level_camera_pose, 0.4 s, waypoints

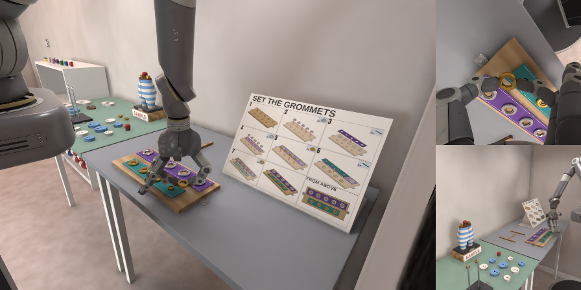R -97 382 566, 1 100 0, -100 1 -3, 28, tips 0 -28 158, 30 108 170, 0 24 159, -30 106 171. Camera 435, 1 41 91, 100 -1 0
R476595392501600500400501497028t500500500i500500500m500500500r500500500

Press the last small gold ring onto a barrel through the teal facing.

R466598396500600500401500483014t500502499i500506495m500497499
